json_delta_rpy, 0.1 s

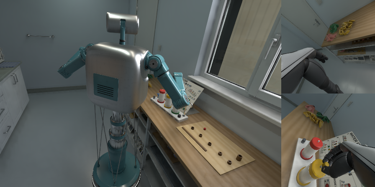R 416 -314 194, 5 1 -100, 96 28 5, 8, tips 15 36 124, 24 58 125, 5 59 125. L 329 482 281, 0 0 -100, -100 0 0, 96, tips 15 12 123, 21 -106 124, 4 -106 125. Base. Camera -847 -486 741, 85 31 -43, 38 -92 8

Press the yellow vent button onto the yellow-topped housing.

{"right": {"position": {"x": 0.0, "y": 0.3, "z": -0.4}, "grip": 0.00}}
